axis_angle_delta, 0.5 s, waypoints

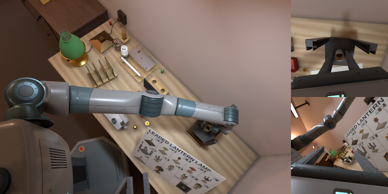R 366 -85 1033, 13 99 5, 51 -3 -86, 128. L 790 70 932, 0 0 -100, 67 -74 0, 46. Base. Camera 382 -32 1927, 10 33 -94, 98 -22 3

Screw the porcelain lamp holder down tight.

right position: 0.0 0.0 0.0; rotation: -0.96 -0.28 -0.05 0.1
left rotation: 0.00 0.00 1.00 70.2
base: 0.0 0.0 0.0
